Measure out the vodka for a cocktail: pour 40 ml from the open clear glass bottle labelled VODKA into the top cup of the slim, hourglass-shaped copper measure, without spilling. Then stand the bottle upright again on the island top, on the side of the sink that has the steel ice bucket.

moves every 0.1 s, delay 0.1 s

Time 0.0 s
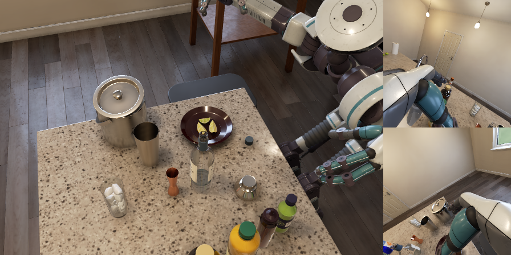C550 R528662523487561422407519531119t521486652i530630654m506630655e544705636 L583664369424558530544512589119t521513652i530370654m506370654e692730343

hold
Re505496505
Re511492512
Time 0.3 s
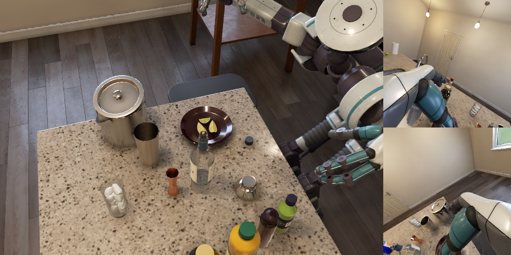C550 R528662523487561422407519531119t521486652i530630654m506630655e545704637 L583664369424558530544512589119t521513652i530370654m506370654e692730343

Re516488516
Re517487516
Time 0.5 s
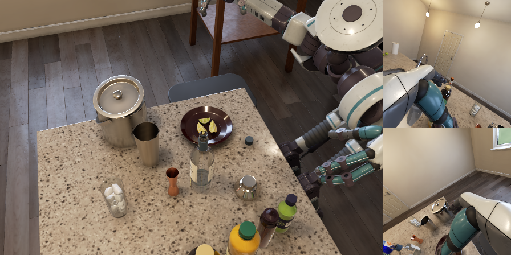C550 R528662523487561422407519531119t521486652i530630654m506630655e546703638 L583664369424558530544512589119t521513652i530370654m506370654e692730343

Re518486515
Re516489514
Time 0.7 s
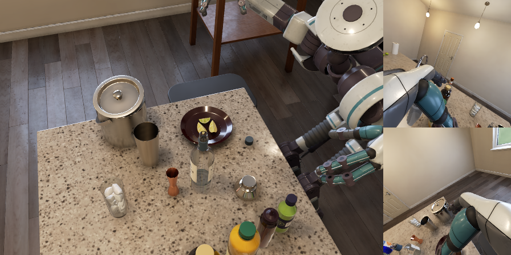C550 R528662523487561422407519531119t521486652i530630654m506630655e551698643 L583664369424558530544512589119t521513652i530370654m506370654e692730343

Re516489513
Re517487512
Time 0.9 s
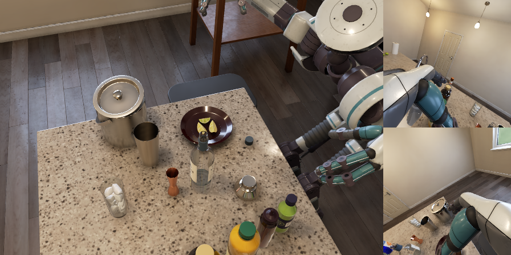C550 R528662523487561422407519531119t521486652i530630654m506630655e555696645 L583664369424558530544512589119t521513652i530370654m506370654e692730343

Re515489510
R500500501e514490509
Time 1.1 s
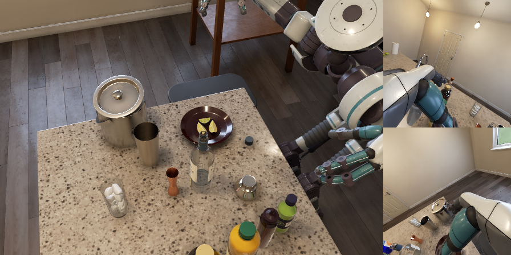C550 R528662523487561422407519531119t521486652i530630654m506630655e557694647 L583664369424558530544512589119t521513652i530370654m506370654e692730343

Re515489509
Re516489510
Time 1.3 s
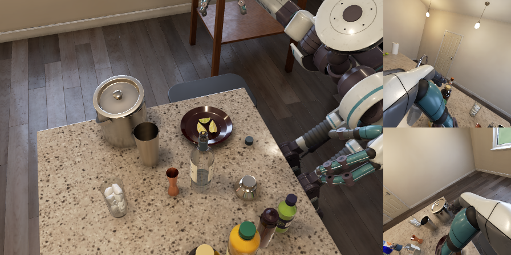C550 R528662523487561422407519531119t521486652i530630654m506630655e561691650 L583664369424558530544512589119t521513652i530370654m506370654e692730343

Re514490508
Re512491506
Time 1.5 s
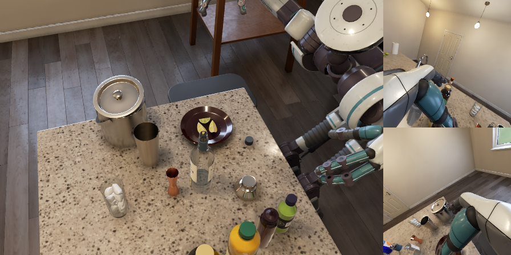C550 R528662523487561422407519531119t521486652i530630654m506630655e564689651 L583664369424558530544512589119t521513652i530370654m506370654e692730343

hold
hold
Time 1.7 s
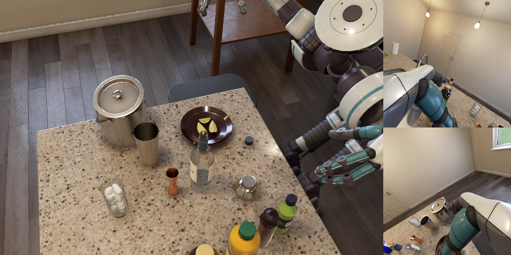C550 R528662523487561422407519531119t521486652i530630654m506630655e566688652 L583664369424558530544512589119t521513652i530370654m506370654e692730343

hold
hold
hold
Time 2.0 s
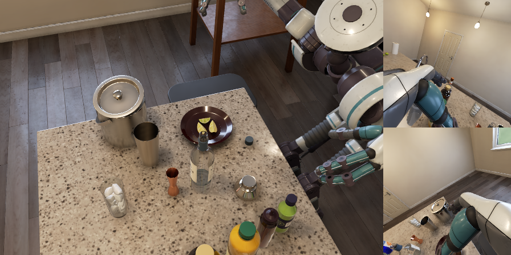C550 R528662523487561422407519531119t521486652i530630654m506630655e566688652 L583664369424558530544512589119t521513652i530370654m506370654e692730343

R499504490501503498500
R497509477502507497500e475489475
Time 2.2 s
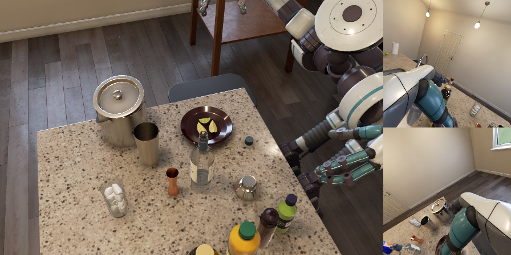C550 R528663522486561422407520532119t521486652i530630654m506630655e565687651 L583663370424558529544512589119t521513652i530370654m506370654e692730343

R494515462503511495500e459485455
R491520452504514493500e456478444
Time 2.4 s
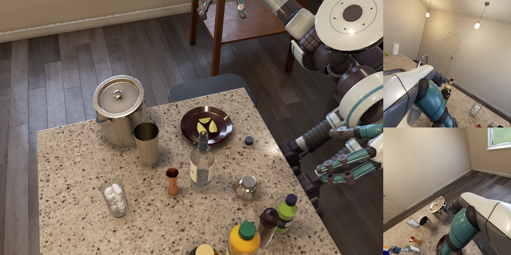C550 R527666514483563425411522540119t521486652i530630654m506630654e556684642 L583663370424558529544512589119t521513652i530370654m506370654e692730343

R491522447504515493500e461472438
R492521447504515493500e468469436
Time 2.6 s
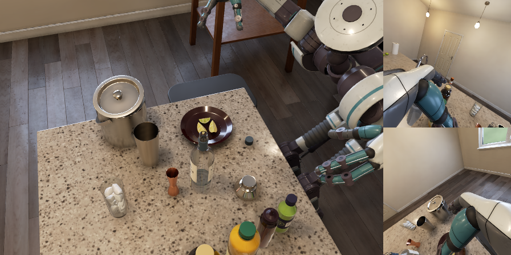C550 R525669506479566428416526547119t521486652i530630654m506630655e552681636 L582664369424558529544512589119t521513652i530370654m506370654e692730343

R493521449504515493500e473471435
R493521450504515494500e477475435
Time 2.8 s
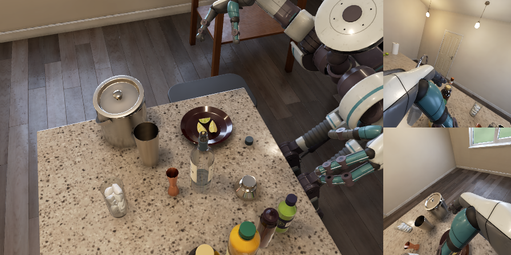C550 R522675492475570433425529559119t521486652i530630654m506630655e542672616 L583663369424558529544512589119t521513652i530370654m506370654e692730343

R494524450503514496500e485474437
R495526451502512498500e490477442
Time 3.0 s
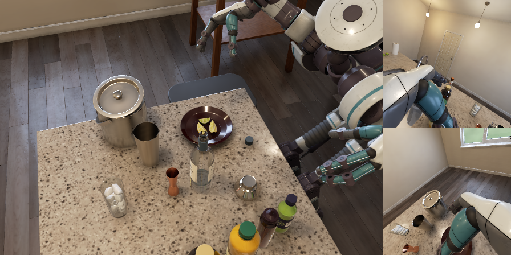C550 R521679484471572437431531566119t521486652i530630654m506630655e540669609 L583664369424558529544512589119t521513652i530370654m506370654e692730343

R498527453501510501500
R500530455500508504500
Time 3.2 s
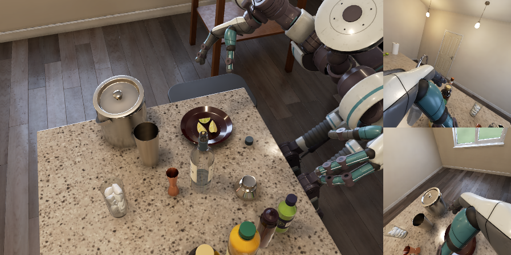C550 R520686471466573441439530573119t521486652i530630654m506630655e536663590 L583664369424558529544512589119t521513652i530370654m506370654e692730343

R502534457498505507500
R505537460496503511500
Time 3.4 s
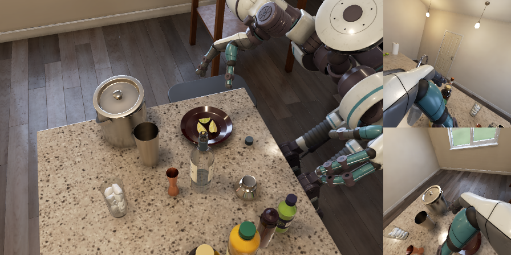C550 R520693462460571442441528575119t521486652i530630654m506630655e533663579 L583664369424558529544512589119t521513652i530370654m506370654e692730343

R508537466495500514500e494504463
R511537470495498516500e495504467
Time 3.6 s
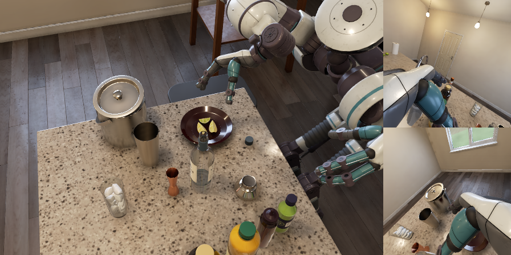C550 R521701454452565440439524575119t521486652i530630654m506630655e532664571 L583664369424558529544512589119t521513652i530370654m506370654e692730343

R512535475494496517500
R511533479494495518500
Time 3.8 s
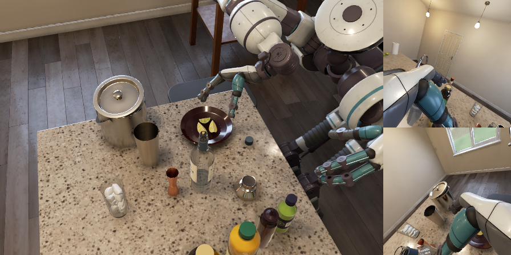C550 R523709448446556437434519573119t521486652i530630654m506630655e530666564 L583664369424558530544512589119t521513652i530370654m506370654e692730343

R509533481495495517500
R510532481495495516500
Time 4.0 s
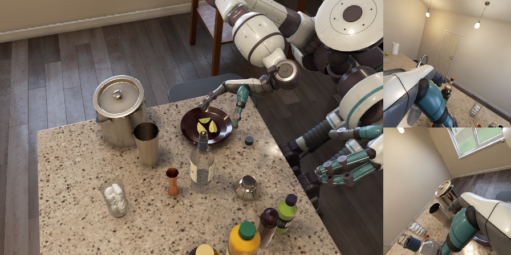C550 R525715443442546433429512570119t521486652i530630654m506630655e529668557 L583664369424558530544512589119t521513652i530370654m506370654e692730343

R510528483495495515500
R508524486496496513500
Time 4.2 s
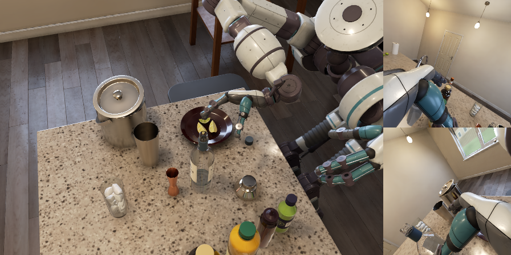C550 R526720440440539430426508567119t521486652i530630654m506630655e529669553 L583664369424558530544512589119t521513652i530370654m506370654e692730343

R505519489497498509500
R504513492498498506500
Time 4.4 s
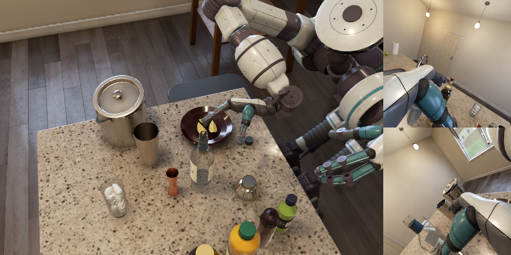C550 R528725436438530427424502565119t521486652i530630654m506630655e528672545 L583664369424558530544512589119t521513652i530370654m506370654e692730343

R502506497499499504500
R501502500
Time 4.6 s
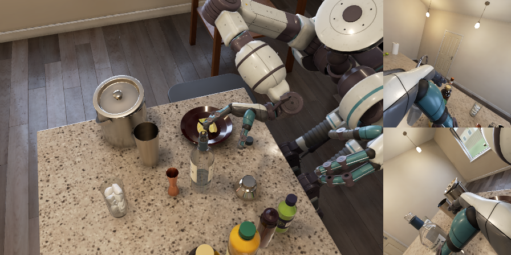C550 R528727435438528427424500564119t521486652i530630654m506630655e528673542 L583664369424558530544512589119t521513652i530370654m506370654e692730343

hold
hold
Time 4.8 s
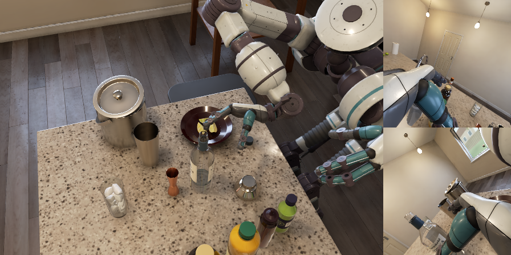C550 R528727436438527427424500565119t521486652i530630654m506630655e528673542 L583664369424558530544512589119t521513652i530370654m506370654e692730343

R493506493t500502501i500499501m500498500e500501496
R485513485t500505501i500495501m500495500e499506491
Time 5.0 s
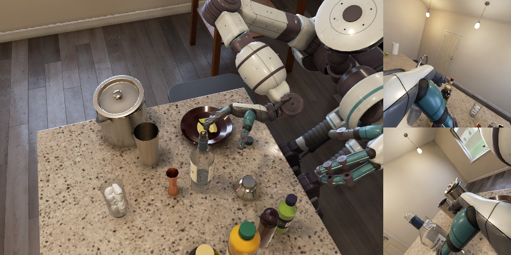C550 R527728435438528427424500565119t521487652i530630654m506630654e528673542 L583663369424558530544512589119t521513652i530370654m506370654e692730343

R477520477t500508501i500492501m500492500e497513487
R471525472t500507501i500496500m500495500e496518484
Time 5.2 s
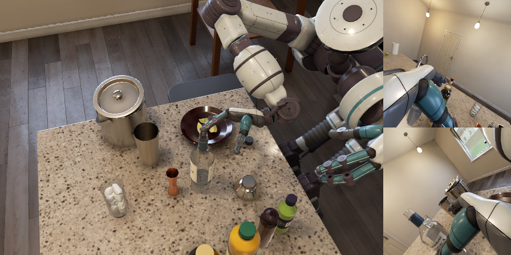C550 R523732430438528427424500565112t522491653i530622656m506626654e528676539 L583664369424558530544512589119t521513652i530370654m506370654e692730343

R469524467t500505500i500502499m500495500e497517481
R469521466i500505498m500496500
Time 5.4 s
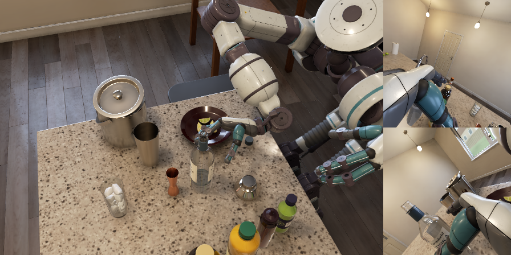C550 R517736425438528427424500565106t522495653i530618657m506623654e527678537 L583664369424558530544512589119t521513652i530370654m506370654e692730343

R474514469i500505498
R479511475i500505498
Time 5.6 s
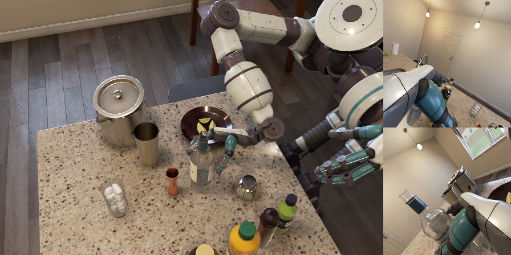C550 R510741416438528427424500565102t522496653i529618657m506620654e527683530 L583664369424558530544512589119t521513652i530370654m506370654e692730343

R485506482i500505498
R489504488t500504501i500508498m500499500
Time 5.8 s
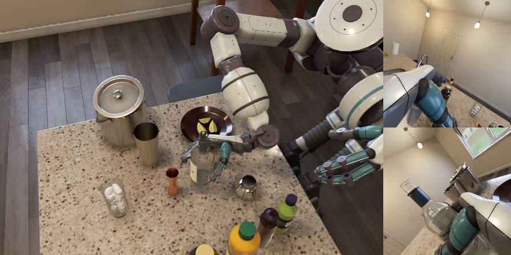C550 R506742412438528427424500565102t522497653i529618657m506620654e527685528 L583664369424558530544512589119t521513652i530370654m506370654e692730343

R495502494t500511501i500503499m500496500
Rt499500500i501506498m500499500
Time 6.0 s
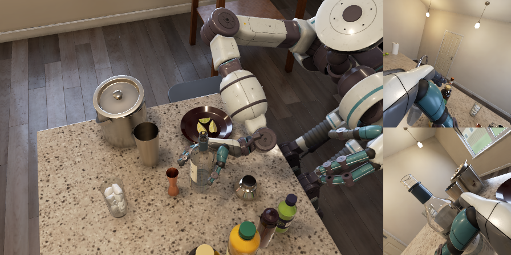C550 R505743410438528427424500565100t522500654i529622656m506619654e527686527 L583664369424558530544512589119t521513652i530370654m506370654e692730343

Ri500501499m500501500
Rt500493499i500499499
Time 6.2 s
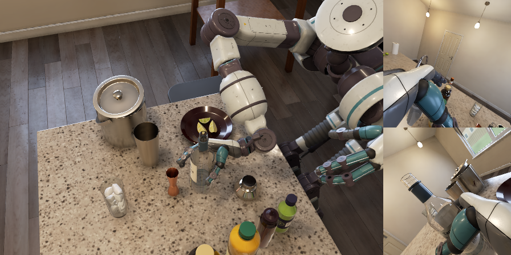C550 R505743410438528427424500565098t521502654i530622655m506617654e527686527 L583664369424558530544512589119t521513652i530370654m506370654e692730343

Rt500499500m500499500
Rt500504500i500497500m500495500
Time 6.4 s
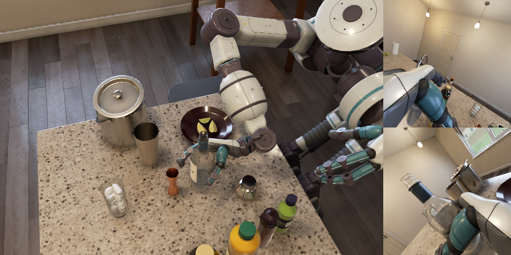C550 R505743410438528427424500565102t521497653i530621655m506619654e527686527 L583664369424558530544512589119t521513652i530370654m506370654e692730343

Rt500505500i500497500
Rt500504500i500496500m500495500
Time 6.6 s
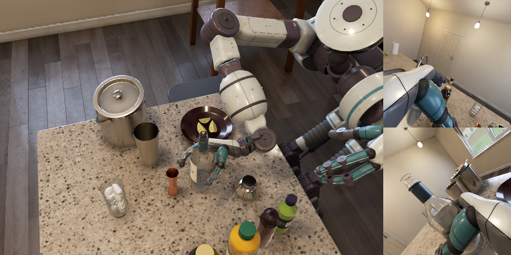C550 R505743410438528427424500565096t521501653i530619655m506615654e527686527 L583664369424558530544512589119t521513652i530370654m506370654e692730343

Rt500504500m500495500
Rt500505500i500497500m500495500
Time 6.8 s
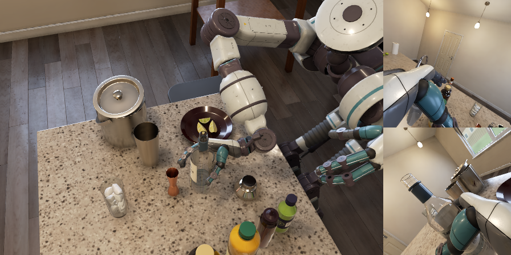C550 R505743410438528427424500565092t521503653i529616655m506613654e527686527 L583664369424558530544512589119t521513652i530370654m506370654e692730343

Ri500497500m500495500
Rt500504500i500497500m500495500
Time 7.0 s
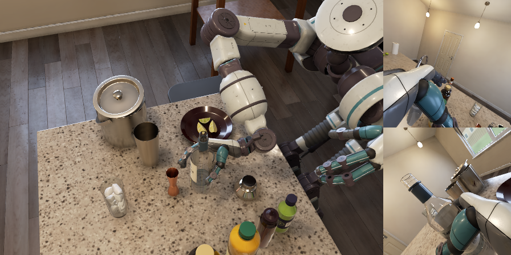C550 R505743410438528427424500565087t521505653i529615655m506610654e527686527 L583664369424558530544512589119t521513652i530370654m506370654e692730343

Rt500504500i500497500m500495500
Rt500504500i500497500m500495500
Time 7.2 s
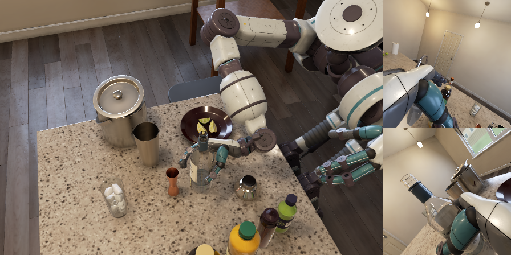C550 R505743410438528427424500565083t521507653i529613655m506607654e527686527 L583664369424558530544512589119t521513652i530370654m506370654e692730343

Rt500504500i500497500m500495500
Rt500504500i500497500m500495500
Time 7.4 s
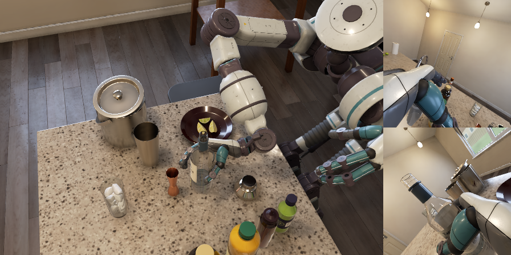C550 R505743410438528427424500565077t521510653i529611655m506603654e527686527 L583664369424558530544512589119t521513652i530370654m506370654e692730343

Rt500504500i500497500m500495500
Rt500504500i500497500m500495500
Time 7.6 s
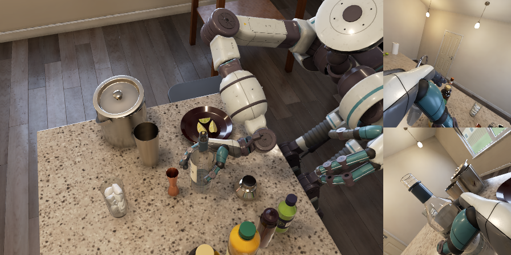C550 R505743410438528427424500565073t521512653i529610655m506601655e527686527 L583664369424558530544512589119t521513652i530370654m506370654e692730343

Rt500504500i500497500m500495500
Rt500504500i501496500m500495500
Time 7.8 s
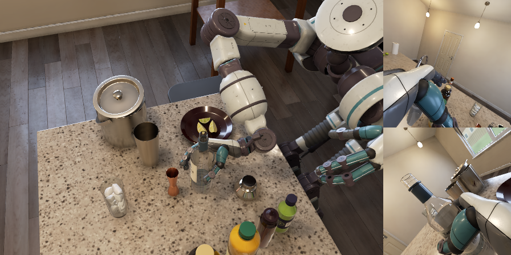C550 R505743410438528427424500565069t521514653i529608655m506598655e527686527 L583664369424558530544512589119t521513652i530370654m506370654e692730343

Rt500498500m500495500
R499500500i500496500m500495500
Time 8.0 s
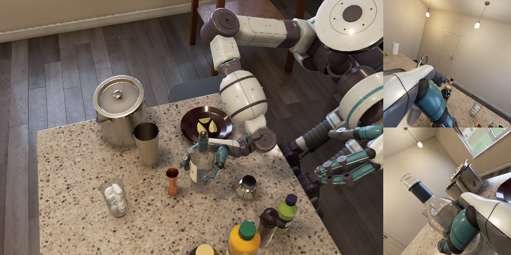C550 R505743410438528427424500565064t522515653i530605655m506594655e527686527 L583664369424558530544512589119t521513652i530370654m506370654e692730343

Ri500496500m500495500
Ri500496500m500495500
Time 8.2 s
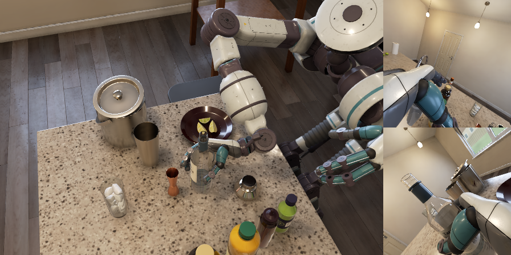C550 R505743410438528427424500565064t521513653i530603655m506591654e527686527 L583664369424558530544512589119t521513652i530370654m506370654e692730343

Ri500496500m500495500
Ri500495500m500495500
